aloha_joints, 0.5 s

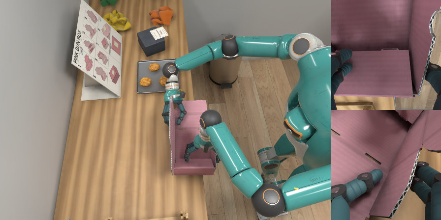R joints 60 52 -37 67 121 -71 -25, 571 -165 20, 4 85 -52, 84 26 48, 25, tips 0 -13 141, 12 31 147, -12 27 147. L joints 97 33 -69 89 77 -99 59, 499 34 55, 10 14 -98, -96 28 -5, 100, tips 0 58 146, 12 -58 147, -12 -60 146. Torso joints 448. Base. Camera 653 468 1115, -3 -54 -84, -99 15 -5
[1.687, 0.577, -1.204, 1.562, 1.346, -1.726, 1.038, 0.79, 0.000, 0.058, 0.146, 0.012, -0.058, 0.147, -0.012, -0.060, 0.146, 1.049, 0.905, -0.645, 1.178, 2.110, -1.235, -0.428, 0.20, 0.000, -0.013, 0.141, 0.012, 0.031, 0.147, -0.012, 0.027, 0.147, 0.448, 0.000, 0.000, 0.000]

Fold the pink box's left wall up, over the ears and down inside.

[1.675, 0.604, -1.192, 1.584, 1.376, -1.725, 0.961, 0.79, 0.000, 0.059, 0.146, 0.012, -0.058, 0.148, -0.012, -0.056, 0.148, 1.043, 0.895, -0.651, 1.165, 2.097, -1.227, -0.447, 0.26, 0.000, -0.023, 0.145, 0.012, 0.028, 0.146, -0.012, 0.027, 0.146, 0.447, 0.000, 0.000, 0.000]
